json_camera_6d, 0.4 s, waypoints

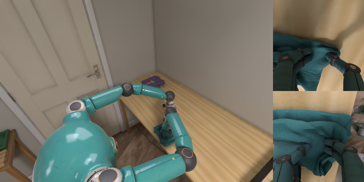R 216 300 1020, 5 73 68, -83 41 -38, 34, tips 0 -30 146, 12 22 146, -12 21 146. L 273 234 1100, 19 85 49, 84 -40 37, 34, tips 0 27 145, 12 -25 147, -12 -24 146. Base. Camera 1654, -12 -80 -59
{"right": {"position": [0.216, 0.300, 1.020], "rotation": [0.553, 0.553, -0.624, -0.832, 0.407, -0.377], "gripper": 0.034, "thumb": [0.000, -0.030, 0.146], "index": [0.012, 0.022, 0.146], "middle": [-0.012, 0.021, 0.146]}, "left": {"position": [0.273, 0.234, 1.100], "rotation": [-0.510, -0.337, 0.792, 0.839, -0.400, 0.369], "gripper": 0.034, "thumb": [0.000, 0.027, 0.145], "index": [0.012, -0.025, 0.147], "middle": [-0.012, -0.024, 0.146]}, "base": [0.000, 0.000, 0.000]}

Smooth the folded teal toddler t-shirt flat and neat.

{"right": {"position": [0.229, 0.296, 1.026], "rotation": [0.551, 0.552, -0.626, -0.833, 0.404, -0.377], "gripper": 0.031, "thumb": [0.000, -0.026, 0.146], "index": [0.012, 0.023, 0.147], "middle": [-0.012, 0.023, 0.146]}, "left": {"position": [0.274, 0.235, 1.103], "rotation": [-0.513, -0.338, 0.789, 0.836, -0.405, 0.370], "gripper": 0.041, "thumb": [0.000, 0.033, 0.147], "index": [0.012, -0.027, 0.147], "middle": [-0.012, -0.023, 0.147]}, "base": [0.000, 0.000, 0.000]}
